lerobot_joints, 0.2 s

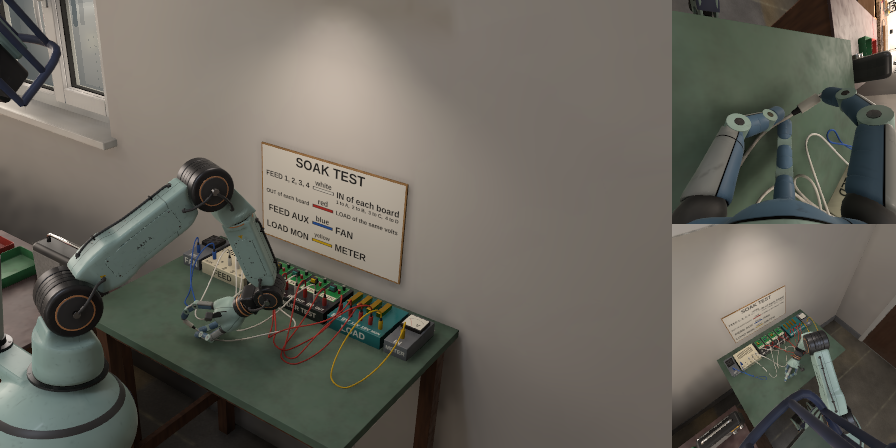R joints 21 45 107 40 67 -108, 333 4 27, -30 72 -63, 67 63 39, 33, tips 0 -8 147, 47 27 147, -8 6 147. Torso joints 262. Base. Camera -738 -1161 1131, 74 51 -45, 58 -81 3
{"j1.pos": 21.3, "j2.pos": 45.5, "j3.pos": 107.3, "j4.pos": 40.0, "j5.pos": 67.4, "j6.pos": -107.7, "grip.pos": 23, "thumb_x.pos": 0.0, "thumb_y.pos": -8.2, "thumb_z.pos": 146.5, "index_x.pos": 47.5, "index_y.pos": 27.2, "index_z.pos": 146.6, "middle_x.pos": -8.4, "middle_y.pos": 5.7, "middle_z.pos": 146.6, "t1.pos": 261.7, "forward.pos": 0.0, "left.pos": 0.0, "turn_left.pos": 0.0}

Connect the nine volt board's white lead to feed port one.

{"j1.pos": 21.8, "j2.pos": 45.8, "j3.pos": 106.4, "j4.pos": 39.6, "j5.pos": 68.0, "j6.pos": -107.5, "grip.pos": 20, "thumb_x.pos": 0.0, "thumb_y.pos": -6.4, "thumb_z.pos": 145.0, "index_x.pos": 47.6, "index_y.pos": 26.9, "index_z.pos": 146.7, "middle_x.pos": -5.8, "middle_y.pos": 2.7, "middle_z.pos": 145.0, "t1.pos": 261.6, "forward.pos": 0.1, "left.pos": 0.2, "turn_left.pos": 0.0}
